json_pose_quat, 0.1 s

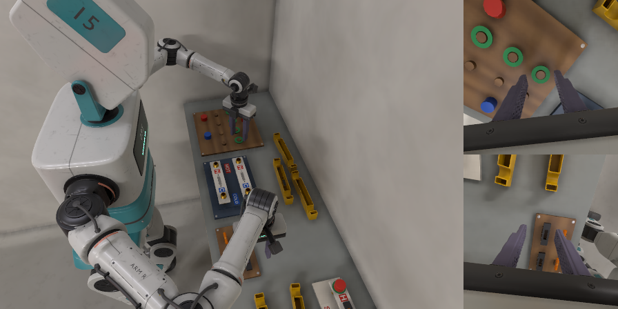R 428 -218 108, 0 0 -100, -99 -12 0, 53. L 444 357 42, 0 0 -100, 75 -66 0, 50. Base. Camera 325 -643 991, 6 68 -73, 99 -10 -2
{"right": {"position": [0.428, -0.218, 0.108], "rotation": [0.000, 0.747, -0.664, -0.001], "gripper": 0.053}, "left": {"position": [0.444, 0.357, 0.042], "rotation": [0.001, -0.911, -0.413, 0.001], "gripper": 0.050}, "base": [0.000, 0.000, 0.000]}

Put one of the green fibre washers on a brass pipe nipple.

{"right": {"position": [0.428, -0.217, 0.108]}, "left": {"position": [0.444, 0.357, 0.026], "rotation": [0.000, -0.911, -0.413, -0.001]}}
